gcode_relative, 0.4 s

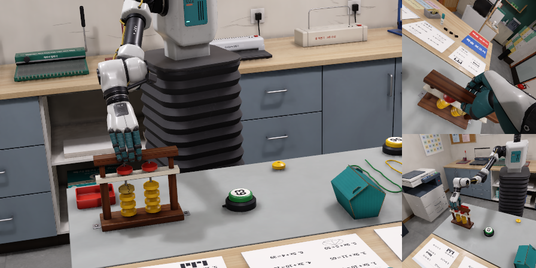R 636 -443 993, 2 9 -100, 98 -20 0, 25, tips 16 26 124, 22 66 126, 4 67 125, -12 67 121, -28 86 110. Base. Camera 2218 -930 1590, -87 37 -32, 41 91 -6

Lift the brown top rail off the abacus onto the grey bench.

G91 G1 X-0.8 Y0.5 Z11.1 A0.0 B0.0 C0.0 S9.8
